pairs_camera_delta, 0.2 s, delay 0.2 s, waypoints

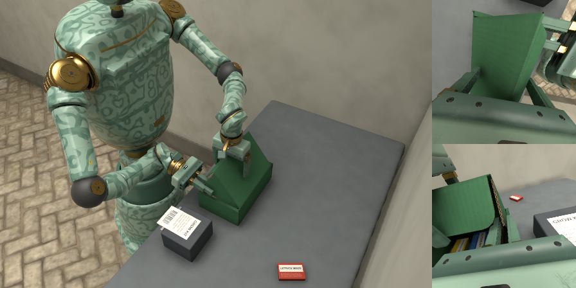R -14 144 1096, 83 50 -26, -54 59 -60, 14. L 50 75 1126, 3 73 68, -84 -35 42, 98. Base. Camera 1744, -3 -73 -68

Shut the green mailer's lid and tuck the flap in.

R: position x=-7 y=-3 z=+4 rotation rx=+0.7 ry=-0.5 rz=+0.1 grip=-1 | L: position x=+1 y=+2 z=+2 rotation rx=-0.1 ry=-0.2 rz=-0.3 grip=-1 | base forward=+0 left=+0 turn_left=+0.0
